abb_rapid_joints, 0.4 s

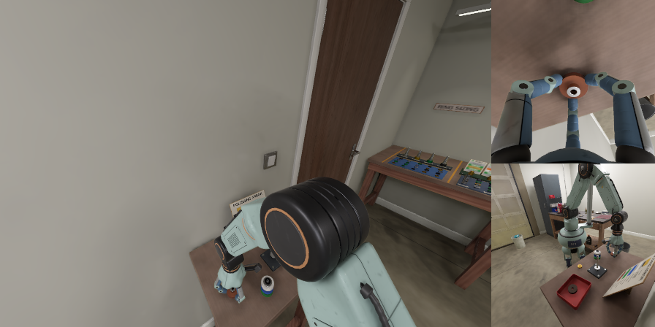R joints -29 31 110 -7 32 -118, 396 227 15, 1 0 -100, -89 46 -1, 40, tips 0 -27 146, 25 14 146, -25 14 146. Torso joints 282. Base. Camera 64 204 702, 89 -6 -45, -7 -100 0
MoveAbsJ [-28.7,31.4,110.1,-7.1,31.6,-118.1], vmax, fine, tool0;
g_MoveTo 40.3;
Set_thumb [0.0,-27.3,146.3];
Set_index [25.0,14.5,145.8];
Set_middle [-24.7,13.6,146.3];
Set_torso [281.6];
Set_base [0.0,0.0,0.0];

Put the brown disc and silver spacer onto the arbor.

MoveAbsJ [-28.6,30.1,110.0,-6.5,33.2,-119.1], vmax, fine, tool0;
g_MoveTo 25.6;
Set_thumb [0.0,-15.6,142.0];
Set_index [9.0,5.4,139.6];
Set_middle [-8.9,5.1,139.9];
Set_base [-0.3,0.1,0.0];
